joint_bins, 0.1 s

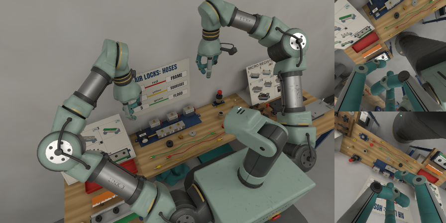R joints 139 20 -99 73 -104 144 90, 439 -115 543, 0 0 -100, 0 100 0, 28, tips 0 28 102, 17 9 147, -17 9 147. L joints 142 40 -100 93 -105 144 -90, 391 231 515, 0 0 -100, 0 -100 0, 28, tips 0 -29 103, 17 -9 147, -17 -9 147. Torso joints 437. Base. Camera -98 246 986, 67 -19 -72, -39 -92 -11

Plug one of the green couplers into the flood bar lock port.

127 128 128 128 128 127 129 51 128 128 128 128 128 128 128 128 128 127 129 128 128 128 127 130 51 128 128 128 128 128 128 128 128 128 128 128 128 128
